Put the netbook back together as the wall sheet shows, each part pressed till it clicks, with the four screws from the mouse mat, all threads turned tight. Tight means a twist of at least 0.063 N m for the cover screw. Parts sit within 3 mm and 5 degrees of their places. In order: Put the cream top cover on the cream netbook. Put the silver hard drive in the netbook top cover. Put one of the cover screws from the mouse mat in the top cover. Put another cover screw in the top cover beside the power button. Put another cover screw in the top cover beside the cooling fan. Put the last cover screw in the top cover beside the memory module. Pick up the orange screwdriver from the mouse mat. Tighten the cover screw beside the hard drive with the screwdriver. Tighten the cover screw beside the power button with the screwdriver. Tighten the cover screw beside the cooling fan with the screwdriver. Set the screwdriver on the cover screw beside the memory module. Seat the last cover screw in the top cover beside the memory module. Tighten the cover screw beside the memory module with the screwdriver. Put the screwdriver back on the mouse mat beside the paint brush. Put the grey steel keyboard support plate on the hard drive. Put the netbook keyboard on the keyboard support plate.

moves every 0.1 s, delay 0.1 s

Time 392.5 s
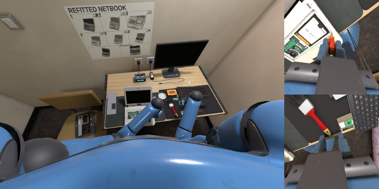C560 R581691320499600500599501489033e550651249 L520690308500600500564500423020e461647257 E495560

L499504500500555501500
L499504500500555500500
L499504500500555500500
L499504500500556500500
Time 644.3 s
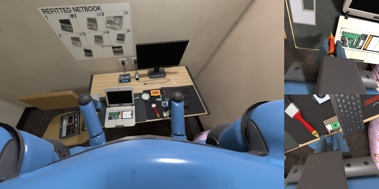C560 R550690318499600500599501489030e550651240 L411685317498600509600501506020e442651242 E495560

B501552501
B501552501
B501551500
B501546500
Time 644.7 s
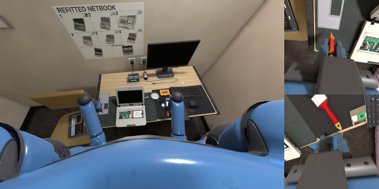C560 R551690317500600500599500489030e552651240 L412685317499600509600500506020e444651242 E495560

B500539500
B500530500
B501520500
B501509500
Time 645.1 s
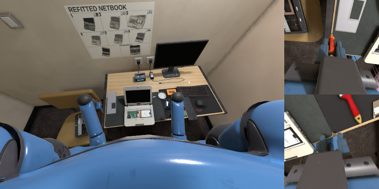C560 R552690318500600500599500489030e552651240 L412685317499600509600500506020e444651242 E495560

hold
hold
hold
hold
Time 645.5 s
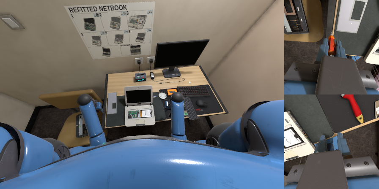C560 R551690317500600500599500489030e548651240 L411685317499600509600501506020e440651241 E495560

hold
hold
hold
hold
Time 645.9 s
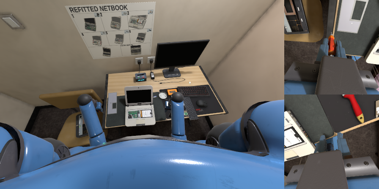C560 R551690318500600500599500489030e550651240 L412685317499600509600500506020e442651241 E495560

R487502501500491502481
R471505503500480503500
R456507505500471505500
R446508507500465508500
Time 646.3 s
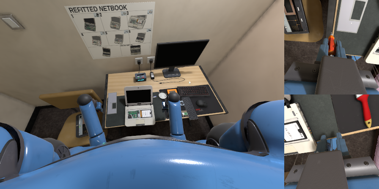C560 R542692319497600499599503510019e549651241 L411685317499600509600501506020e441651242 E495560

R442508508501463509500
R442509507502463509500
R441508506503464509500
R440508505504466509500
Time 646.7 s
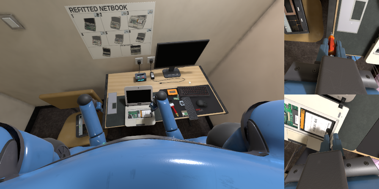C560 R517696322486599496578514561011e549651248 L411685317499600509600501506020e441651241 E495560

R441507507502468508500
R442505508501469506500
R444504507502470501500
R446504503504471495500
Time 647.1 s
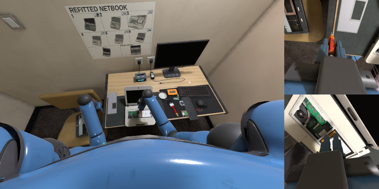C560 R491699325480598490539517591011e543650259 L411685317499600509600501506020e441651241 E495560

R449503497508472492500
R453502493510474491500
R465506493508481492500
R479511495506489495500
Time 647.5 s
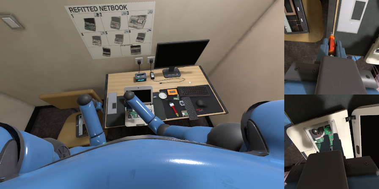C560 R470701323496600496500504600011e530646268 L412685317499600509600501506020e441651241 E495560

R491512498503495498500
R498510500
hold
hold
